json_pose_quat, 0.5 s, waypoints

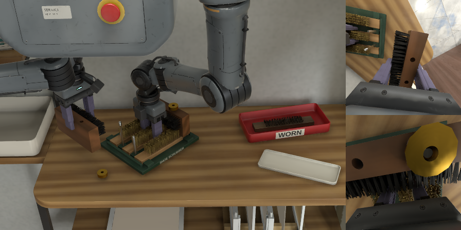R 356 -38 31, 0 0 -100, -68 -74 0, 40. L 211 130 189, 0 0 -100, -73 68 0, 55. Base. Camera -925 -237 985, 82 8 -57, 7 -100 -5
{"right": {"position": [0.356, -0.038, 0.031], "rotation": [0.001, 0.932, -0.363, 0.000], "gripper": 0.040}, "left": {"position": [0.211, 0.130, 0.189], "rotation": [0.002, -0.401, 0.916, -0.001], "gripper": 0.055}, "base": [0.000, 0.000, 0.000]}

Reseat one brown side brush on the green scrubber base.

{"right": {"position": [0.356, -0.038, 0.044], "rotation": [0.001, 0.932, -0.363, 0.002], "gripper": 0.043}, "left": {"position": [0.211, 0.130, 0.190], "rotation": [0.002, -0.402, 0.916, -0.001], "gripper": 0.046}}
